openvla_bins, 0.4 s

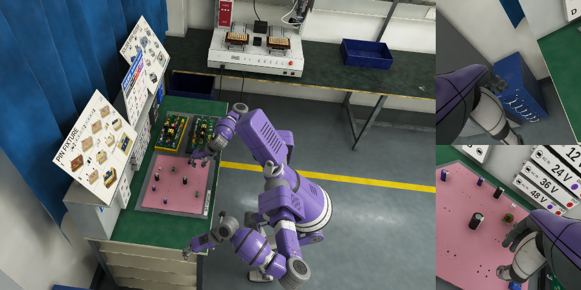R -107 115 1778, -4 68 73, -99 -12 6, 32, tips 15 23 124, 24 71 126, 6 71 125, -10 40 66. L -79 446 1330, -6 67 74, 98 -10 17, 96, tips 15 12 123, 21 -106 124, 4 -106 125, -13 -107 122. Base. Camera 1480, 6 -68 -73

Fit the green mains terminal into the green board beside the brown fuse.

127 182 82 129 126 128 87 128 128 128 128 128 128 128 128 128 128 128 128 128 128 128 128 128 128 255 128 128 128 128 128 128 128 128 128 128 128 128 128 128 128
